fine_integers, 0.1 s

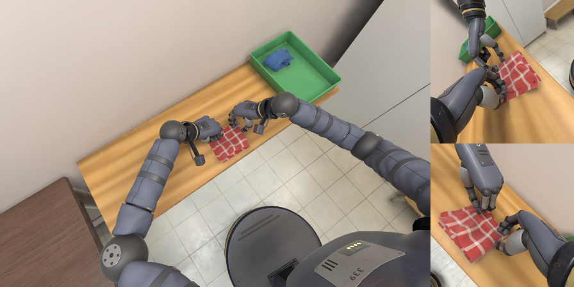R 557 -39 17, -10 15 -98, 90 43 -2, 20, tips 15 29 124, 24 65 125, 6 64 124, -10 41 65, -21 40 59. L 562 71 14, 1 -6 -100, -11 99 -6, 0, tips 17 -46 119, 23 -59 123, 6 -56 122, -10 -40 64, -21 -39 58. Base. Camera 303 191 751, 31 -16 -94, -48 -88 -1
55746,-3945,1743,-15941,-25122,-1158,2043,1476,2912,12449,2400,6532,12528,632,6378,12435,-957,4061,6505,-2089,3962,5891,56191,7060,1353,-1771,31318,-974,0,1666,-4630,11905,2287,-5897,12319,575,-5587,12167,-979,-4011,6397,-2142,-3932,5780,0,0,0

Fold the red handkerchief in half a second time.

55758,-3973,1575,-15937,-25095,-1121,2130,1500,2952,12452,2404,6539,12527,628,6446,12500,-959,4061,6502,-2064,3964,5907,56267,6773,1159,-1764,31263,-1072,0,1894,-6400,10987,2110,-4759,11935,530,-4827,11820,-979,-4011,6103,-2034,-3929,5627,2,0,-2
